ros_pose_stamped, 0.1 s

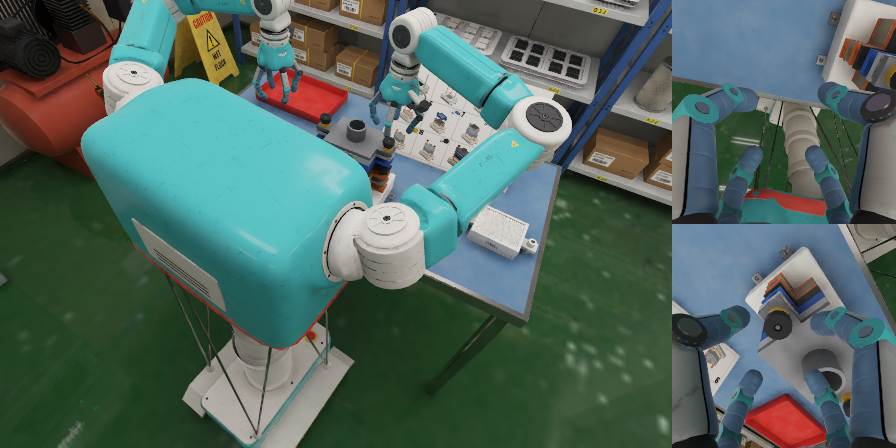R 423 -84 282, 0 1 -100, -25 97 0, 62, tips 0 -41 123, 34 0 124, 0 34 124, -34 0 124. L 353 199 280, -1 0 -100, 90 -44 -1, 61, tips 0 41 123, 34 0 123, 0 -34 123, -34 0 123. Base. Camera -266 -366 836, 53 31 -79, 57 -82 6
right_pose: {position: {x: 0.4231, y: -0.0842, z: 0.2818}, orientation: {x: -0.123, y: 0.992, z: 0.002, w: 0.001}}
right_gripper: {position: 0.0619}
right_thumb: {thumb_x: 0.0000, thumb_y: -0.0409, thumb_z: 0.1234}
right_index: {index_x: 0.0343, index_y: 0.0000, index_z: 0.1235}
right_middle: {middle_x: 0.0000, middle_y: 0.0344, middle_z: 0.1235}
right_ring: {ring_x: -0.0344, ring_y: 0.0000, ring_z: 0.1235}
left_pose: {position: {x: 0.3526, y: 0.1991, z: 0.2796}, orientation: {x: -0.848, y: -0.530, z: 0.002, w: 0.002}}
left_gripper: {position: 0.0613}
left_thumb: {thumb_x: 0.0000, thumb_y: 0.0408, thumb_z: 0.1233}
left_index: {index_x: 0.0339, index_y: 0.0000, index_z: 0.1234}
left_middle: {middle_x: 0.0000, middle_y: -0.0339, middle_z: 0.1234}
left_ring: {ring_x: -0.0339, ring_y: 0.0000, ring_z: 0.1234}
base: {forward: 0.0000, left: 0.0000, turn_left: 0.000}

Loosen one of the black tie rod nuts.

right_pose: {position: {x: 0.4231, y: -0.0837, z: 0.2823}, orientation: {x: -0.123, y: 0.992, z: 0.002, w: 0.001}}
right_gripper: {position: 0.0544}
right_thumb: {thumb_x: 0.0000, thumb_y: -0.0376, thumb_z: 0.1224}
right_index: {index_x: 0.0262, index_y: 0.0000, index_z: 0.1215}
right_middle: {middle_x: 0.0000, middle_y: 0.0262, middle_z: 0.1215}
right_ring: {ring_x: -0.0262, ring_y: 0.0000, ring_z: 0.1215}
left_pose: {position: {x: 0.3748, y: 0.1508, z: 0.2819}, orientation: {x: -0.761, y: -0.649, z: 0.003, w: 0.000}}
left_gripper: {position: 0.0528}
left_thumb: {thumb_x: 0.0000, thumb_y: 0.0365, thumb_z: 0.1223}
left_index: {index_x: 0.0258, index_y: 0.0000, index_z: 0.1214}
left_middle: {middle_x: 0.0000, middle_y: -0.0259, middle_z: 0.1214}
left_ring: {ring_x: -0.0258, ring_y: 0.0000, ring_z: 0.1214}
base: {forward: 0.0001, left: 0.0000, turn_left: 0.000}
